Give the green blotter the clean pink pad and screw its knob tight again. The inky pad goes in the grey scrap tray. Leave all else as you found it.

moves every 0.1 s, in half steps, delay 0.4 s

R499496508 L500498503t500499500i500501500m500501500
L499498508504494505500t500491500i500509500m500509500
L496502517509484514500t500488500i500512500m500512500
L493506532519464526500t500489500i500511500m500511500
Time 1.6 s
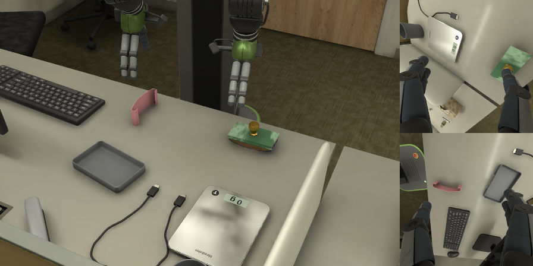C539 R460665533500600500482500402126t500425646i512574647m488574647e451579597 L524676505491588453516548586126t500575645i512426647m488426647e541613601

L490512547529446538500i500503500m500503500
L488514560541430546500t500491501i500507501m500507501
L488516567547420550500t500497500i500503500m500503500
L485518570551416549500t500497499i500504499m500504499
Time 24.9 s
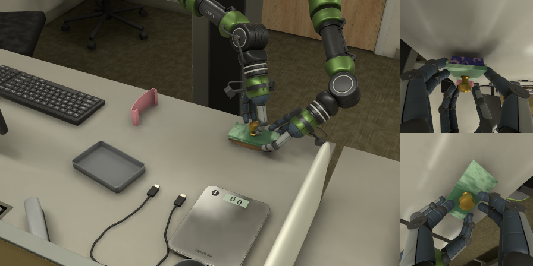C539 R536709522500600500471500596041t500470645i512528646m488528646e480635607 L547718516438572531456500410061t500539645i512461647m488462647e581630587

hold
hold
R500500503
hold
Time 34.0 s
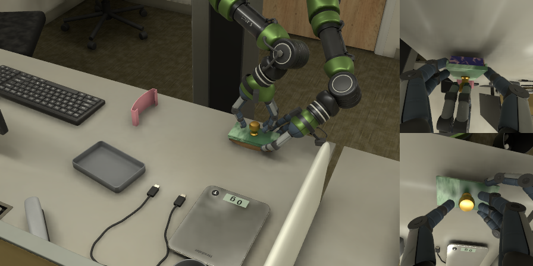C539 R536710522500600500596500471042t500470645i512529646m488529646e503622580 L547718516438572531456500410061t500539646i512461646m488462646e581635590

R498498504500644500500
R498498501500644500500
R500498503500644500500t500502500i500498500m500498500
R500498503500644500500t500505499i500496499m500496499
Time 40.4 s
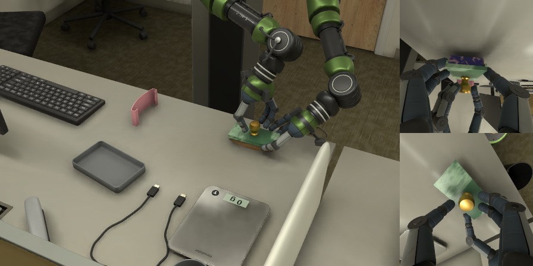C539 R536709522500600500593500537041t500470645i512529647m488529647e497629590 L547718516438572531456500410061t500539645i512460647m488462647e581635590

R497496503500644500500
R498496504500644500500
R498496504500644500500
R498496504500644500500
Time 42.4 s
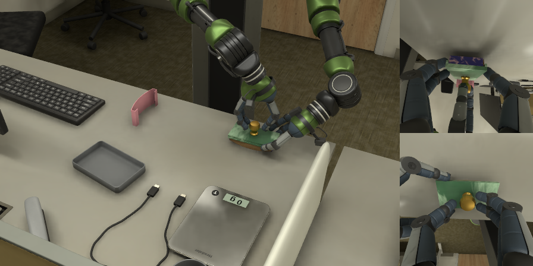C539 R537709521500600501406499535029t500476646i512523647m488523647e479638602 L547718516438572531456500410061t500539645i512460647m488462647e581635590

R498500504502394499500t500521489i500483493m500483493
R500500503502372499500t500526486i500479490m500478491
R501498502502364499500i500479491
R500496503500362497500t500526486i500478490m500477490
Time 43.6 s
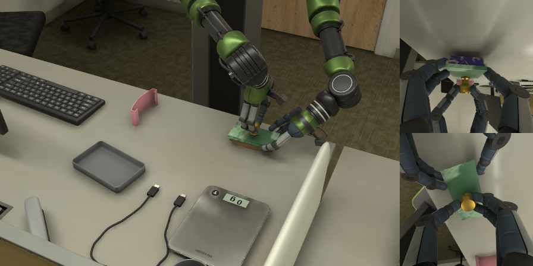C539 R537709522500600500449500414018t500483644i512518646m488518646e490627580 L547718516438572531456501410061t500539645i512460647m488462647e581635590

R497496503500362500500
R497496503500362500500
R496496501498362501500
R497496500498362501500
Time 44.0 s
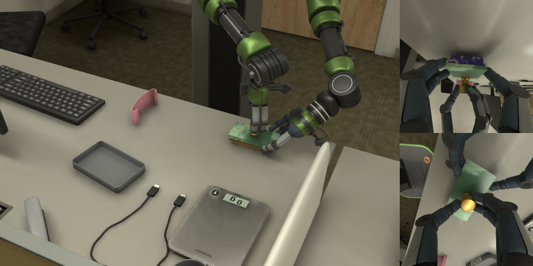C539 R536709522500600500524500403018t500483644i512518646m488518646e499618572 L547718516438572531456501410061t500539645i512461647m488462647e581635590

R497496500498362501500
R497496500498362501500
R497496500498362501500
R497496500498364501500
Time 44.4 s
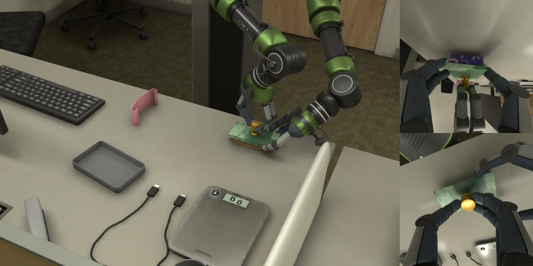C539 R536709522501600501585500447018t500483644i512518646m488518646e503619576 L548718516438572531456500410060t500539645i512460647m488462647e581635590

R498496501497364500500 Lt500496500i500506499
R498496501499364498500
R498496501499386498500
R498492501497426500500
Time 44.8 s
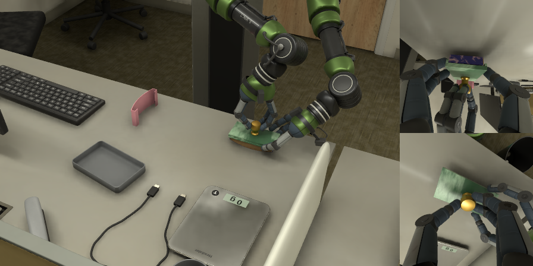C539 R536709521500600501598499521018t500483644i512518646m488518646e499627587 L548718516438572531456500410060t500539645i512460647m488462647e581635590

R498490501
hold
R498496501500498500500
hold
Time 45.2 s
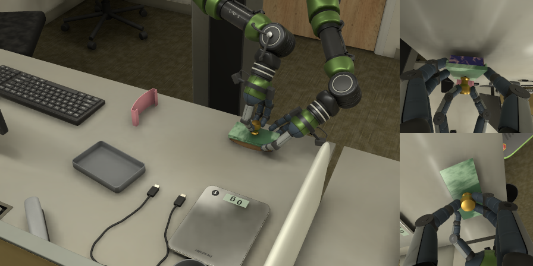C539 R536709521500600501552499586018t500483644i512518646m488518646e489635599 L547718516438572531456500410061t500539645i512461647m488462647e581635590

hold
hold
hold
R498490501
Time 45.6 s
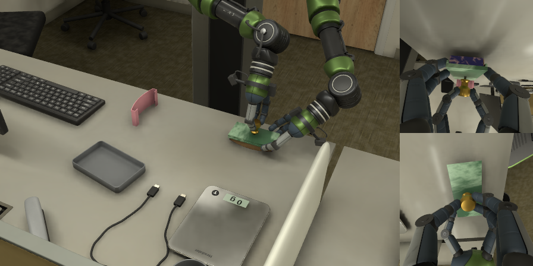C539 R536708521500600500544500590018t500483644i512518646m488518646e488636601 L547718516438572531456501410061t500539645i512461647m488462647e581635590

R496484501500504500500
R486478496500516500500t500526487i500476489m500477490
R470480492500534500500 Lt500496500i500504500m500502500
R446492480500562500500 Lt500499500i500501500m500501500
R424508472500588500500 Lt500501500i500499500m500499500
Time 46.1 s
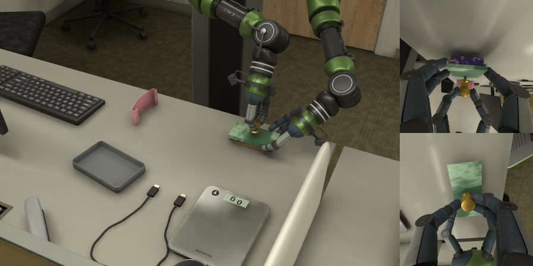C539 R536707521500600501544500590018t500483644i512518646m488518646e488636600 L547718516438572531456501410061t500539645i512461647m488462647e581635590

R408520465500604500500 Lt500502500i500498500m500498500
R404526463500608500500 L497498503t500503500i500497500m500496500
R409528466500600500500 L494498505496500493500t500504500i500495500m500495500
R417532470500586497500 L490498506492500484500t500509500i500491500m500490500
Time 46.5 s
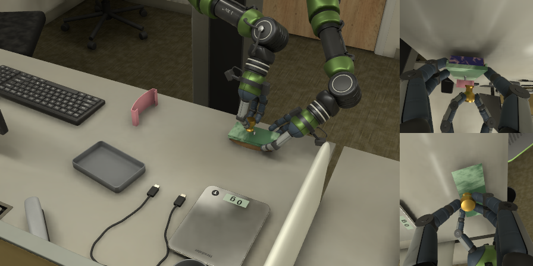C539 R531705519500600501562499578018t500483644i512518646m488518646e488635599 L547718516438572531456500410062t500540645i512460647m488462647e581635590

R427532475499572496500 L483498511484500469500i500493500
R434534480500562494500 L478496514480498457500t500502500i500499500m500497500
R447532484500548494500 L474496516476498450500t500499500
R461528488502536496500 L473494515476498450500i500502500
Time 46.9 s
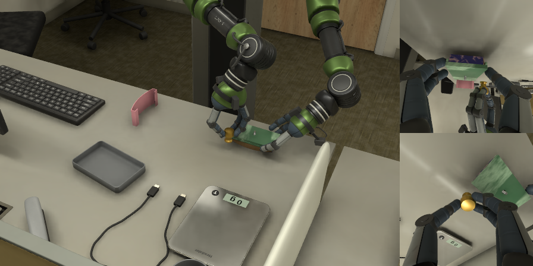C539 R516710513501600501595499530018t500483644i512518646m488518646e488632591 L547718516439573530456501410069t500544645i512457647m488458647e581635590

R476522494500520497500 L479496512477498457500
R489514496 L484496508481498469500t500496500i500504500m500504500
R497508500 L491498505489500481500t500489500i500511500m500511500
L495498504t500492500i500506500m500506500
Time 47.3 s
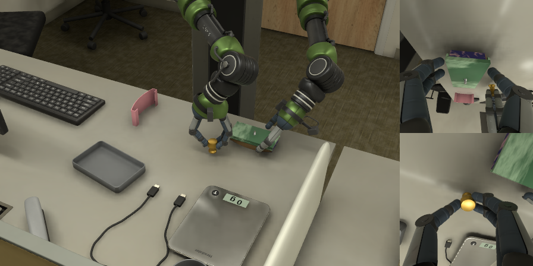C539 R506716509504600500600496497018t500483644i512518646m488518646e487629583 L544718518458588521457501410078t500548645i512453647m488453647e577639602

R500500503 Lt500498500i500502500m500502500
Lt500498500i500502500m500502500
Lt500484497i500512498m500512498
Lt500472493i500522496m500522496
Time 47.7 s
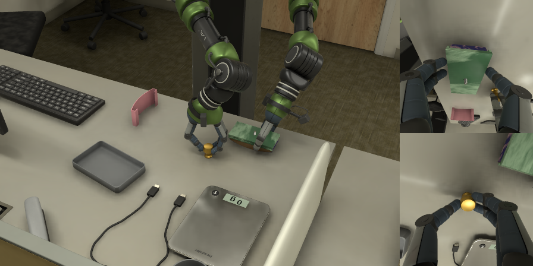C539 R504718508505600500599495490018t500483644i512518646m488518646e486627579 L542718519475596512457500410063t500540646i512460647m488460647e575640611

Lt500467490i500526495m500526495
Lt500472492i500523495m500523495
Lt500476494i500521496m500520496
Lt500479495i500519497m500518497
Lt500481496i500517497m500516497
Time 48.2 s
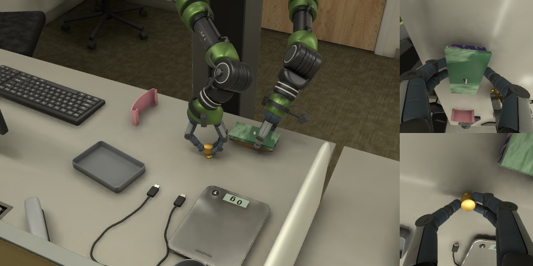C539 R504718509505600500599495490018t500483644i512518646m488518646e486627580 L542718519475596512457500410059t500538645i512461646m488462646e575640611

Lt500482497i500516498m500515498
hold
Lt500483497i500515498
Lm500514498
hold
Rt500513495i500487495m500488496 L498496501
Rt500499500i500499500m500499500 L498492501
Rt500499500i500501500m500501500 L498484501
R498498501t500498500i500503500m500503500 L500474503
R498494501t500497500i500504500m500504500 L504462502500498500500
R498484501t500492500i500509500m500508500 L510452502
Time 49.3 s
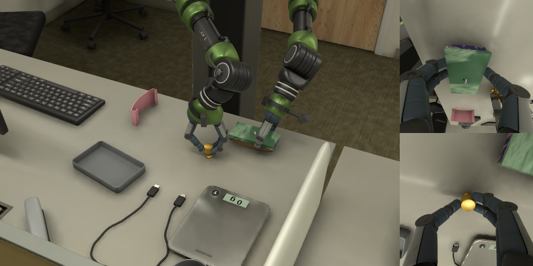C539 R504718509505600500599495490019t500482644i512518646m488519646e486627580 L542718519475596512457500410060t500538645i512461646m488462646e575640611

R500472503500498500500t500483501i500517500m500517500 L531442497500494500500
R503458503500492500500t500477501i500523500m500523500 L565434493500488500500
R509456505500476497500t500473501i500526500m500526501 L598428489500482500500
R518462506500452494500t500472500i500527500m500527500 L619426486500476500500
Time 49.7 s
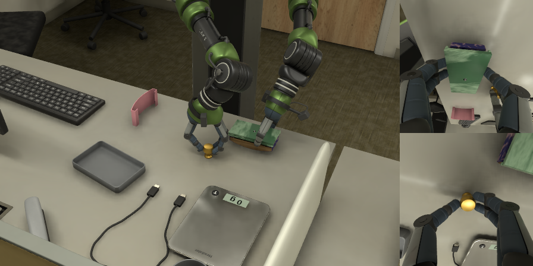C539 R504718508505600500599495490026t500479644i512522647m488522646e486628580 L542714519475596512457500410060t500538645i512461646m488461646e575641612

R526476509502430490500t500472500i500526500m500527500 L627426487500474500500
R532486510500412487500t500477499i500522499 L632426486500474500500
R533490511500404484500m500513499 L620430488502478499500
R536492512496400483500i500507499 L602440488502480499500
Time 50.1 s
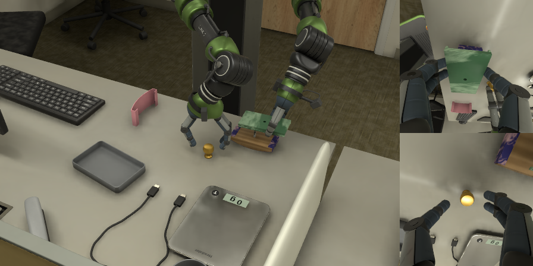C539 R505713508506600500600494495069t500457646i512543647m488544647e485629583 L551705518474596510462500407060t500538645i512461646m488461646e576641614

R536492512495400481500m500503500 L570458493502486499500
R536494512493398480500 L539476496
R534494513492400478500
R534494513491400476500 L503494500
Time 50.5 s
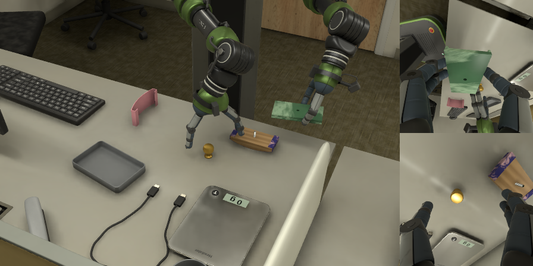C539 R510710510511599505592488537126t500427645i512572647m488571647e483633590 L572693515473596507476500403060t500538645i512461646m488461646e578641615

R533494511489412478500
R532494510492430481500
R526496507498468488500
R519498507510516499500
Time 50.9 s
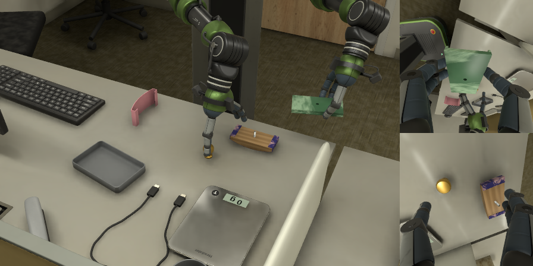C539 R517709512518598511549481585126t500425645i512574646m488574647e478637599 L581688514472596506482501402060t500538645i512461646m488461646e579641613

R512500505519556507500
R509500505524582514500
R508500504525594518500
R507500502525598521500
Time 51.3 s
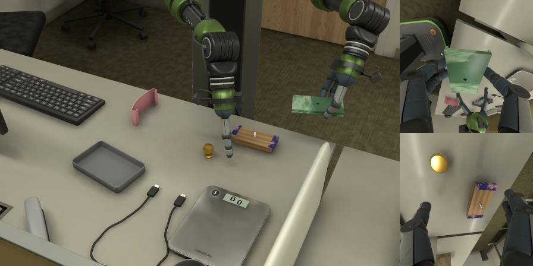C539 R522708513523596515515481597126t500425645i512574646m488574647e477637600 L581688514473596506482501402060t500538645i512461646m488461646e580641613

R507500502526598522500
R507500502526598522500
R508500504526598522500
R508500504525598523500
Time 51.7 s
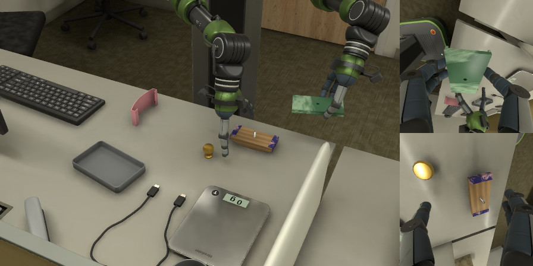C539 R524708514524595518550472582126t500425645i512574646m488574647e481635595 L581688514473596506482501402060t500538645i512461646m488461646e580641613

R508500504525598523500
R505500503521598522500
R505498503518598519500
R505500506516598516500
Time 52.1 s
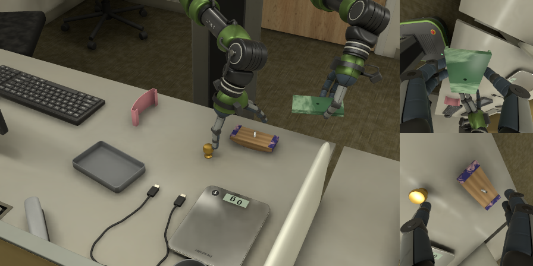C539 R525709514523595519588471538126t500425645i512574646m488574647e488629584 L581688514473596506482501402060t500538645i512461646m488461646e579641613

R505498506512600514500
R504500507509602511500
R505500506508604509500
R505500506511604509500
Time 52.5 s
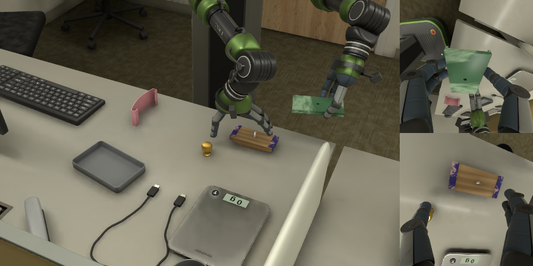C539 R527709514522596519597481482126t500425645i512574646m488574647e494620572 L581688514473596506482501402060t500538645i512461646m488461646e579641613

R505500506513604510500
R505500506516606510500
R505500506519606510500
R507500505523606512500
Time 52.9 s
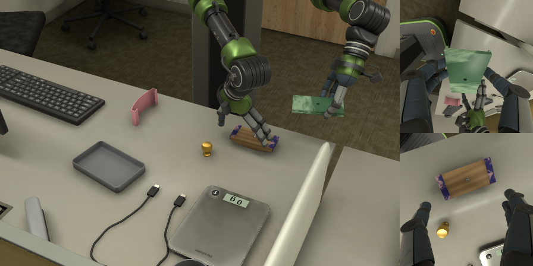C539 R528710515524596510567491426126t500425645i512574646m488574647e493617568 L581688514473596506482501402060t500538645i512461646m488461646e579641613

R507500505527604511500
R507500505532602513500
R507500505534600513500
R507500502536598514500
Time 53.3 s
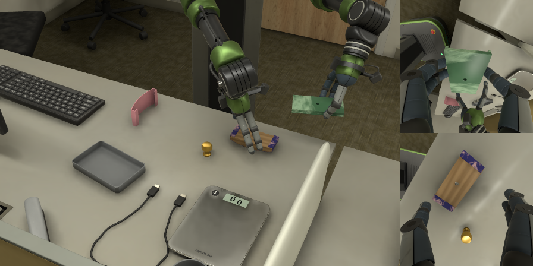C539 R529710515523597505521500402126t500425645i512574646m488574647e490619568 L581688514473596506482501402060t500538645i512461646m488461646e579641613

R505500503538596518500
R505500503539594519500
R507500505541594521500
R508500504536592522500
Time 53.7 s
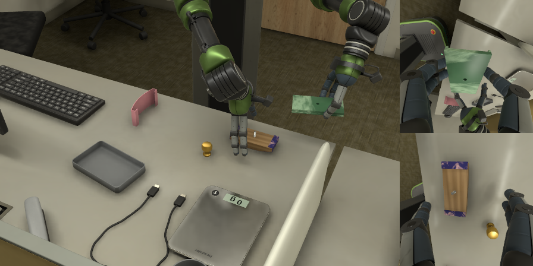C539 R531710516519598508464515408126t500425645i512574646m488574647e487619568 L581688514473596506482501402060t500538645i512461646m488461646e579641613

R507502505533592524500
R508500504530592527500
R507502505527594529500
R508500504523594530500
